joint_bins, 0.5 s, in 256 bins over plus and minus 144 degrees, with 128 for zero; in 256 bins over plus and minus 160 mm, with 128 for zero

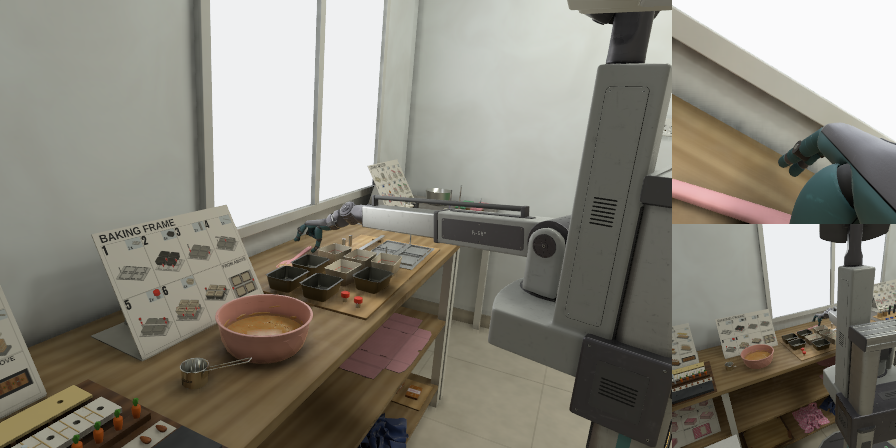R joints 9 83 309 43 -35 -40, 985 -44 33, 31 23 -92, 93 14 35, 70, tips 15 5 122, 24 90 123, 6 90 123, -9 31 78, -18 33 70. Torso joints 596. Base. Camera -259 1168 570, 65 -72 -25, -74 -68 4

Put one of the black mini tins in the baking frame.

128 128 132 126 127 130 192 128 128 128 128 128 128 128 128 128 128 128 128 128 128 128 128 128 128 128
